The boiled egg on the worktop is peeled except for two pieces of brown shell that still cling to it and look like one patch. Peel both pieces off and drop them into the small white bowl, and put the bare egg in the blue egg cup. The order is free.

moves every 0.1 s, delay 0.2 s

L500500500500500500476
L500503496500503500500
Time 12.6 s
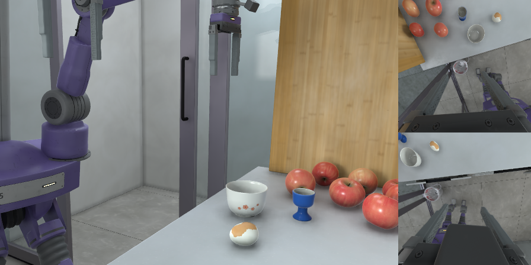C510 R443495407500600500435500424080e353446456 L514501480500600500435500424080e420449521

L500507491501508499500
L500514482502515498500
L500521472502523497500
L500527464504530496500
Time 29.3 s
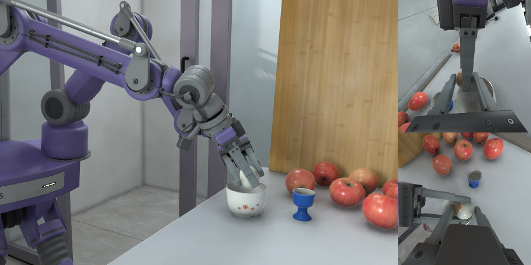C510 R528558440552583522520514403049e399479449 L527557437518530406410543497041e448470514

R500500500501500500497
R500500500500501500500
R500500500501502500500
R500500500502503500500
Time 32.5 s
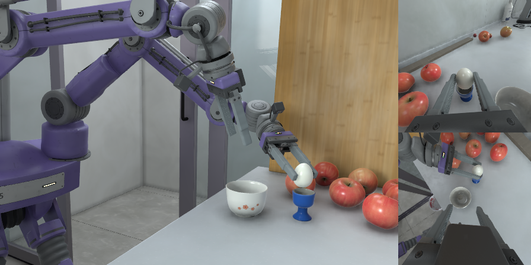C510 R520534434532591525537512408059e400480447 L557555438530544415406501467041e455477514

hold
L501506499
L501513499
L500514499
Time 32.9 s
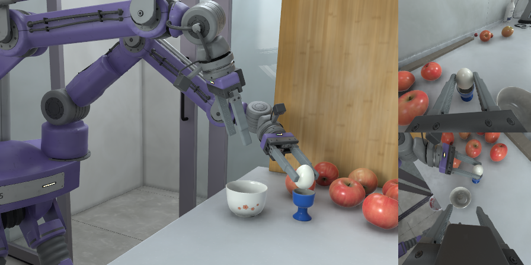C510 R520534434532591525537512408059e400480447 L558556438531544416406500466041e455477514

L500510500
L500506500
L500502500500500500515
hold
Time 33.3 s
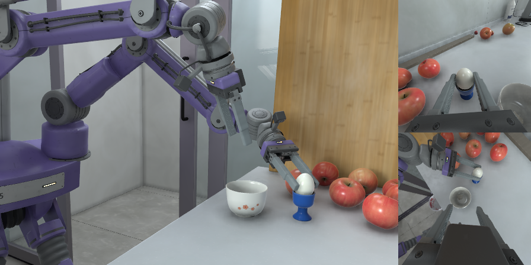C510 R520534434532591525537512408059e400480447 L558562438531544416406500466041e457480513

hold
hold
L500499501
L499494505
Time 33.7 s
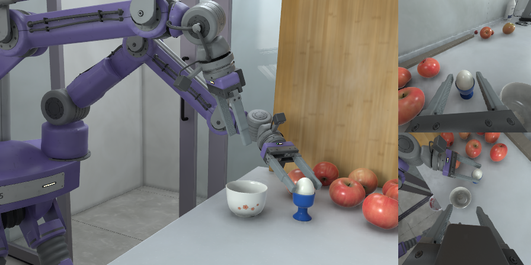C510 R520534434532591525537512408059e400480447 L558562438531544416406500466056e457480513

L497487510
L494476515
L493468519
L493464520
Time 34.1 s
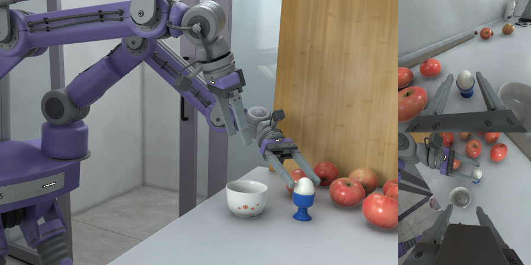C510 R520534434532591525537512408059e400480447 L558560439531544416406500466056e456478514

L493465519
L495473514
L498483509
L499492503
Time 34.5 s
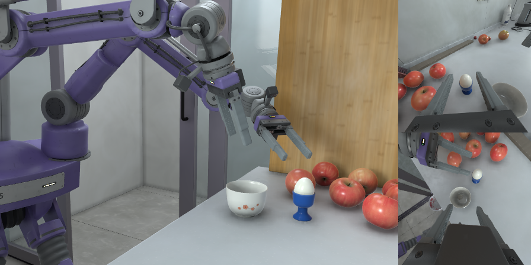C510 R520534434532591525537512408059e400480447 L555545448531544416406500466056e448468519

hold
L500500500
hold
hold
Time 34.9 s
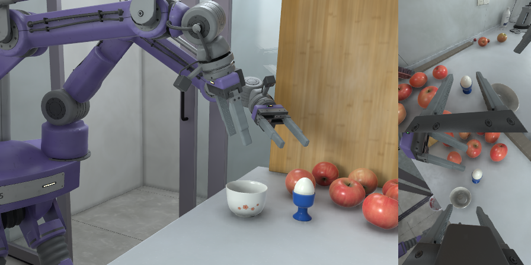C510 R520534434532591525537512408059e400480447 L554540451531544416406500466056e446465520

hold
hold
hold
hold
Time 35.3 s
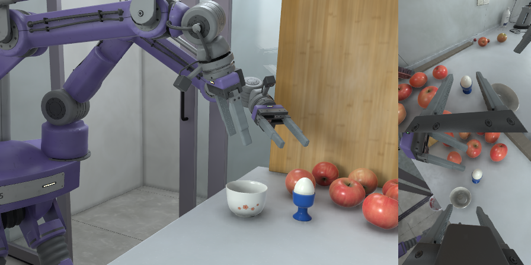C510 R520534434532591525537512408059e400480447 L554540451531544416406500466056e446465520

hold
hold
hold
hold
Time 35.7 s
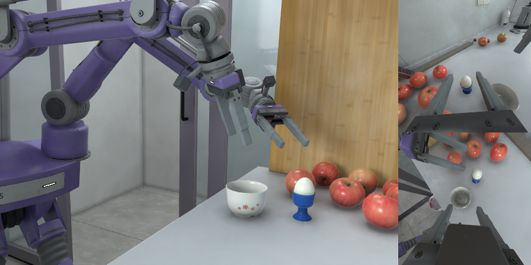C510 R520534434532591525537512408059e400480447 L554540451531544416406500466056e446465520

done
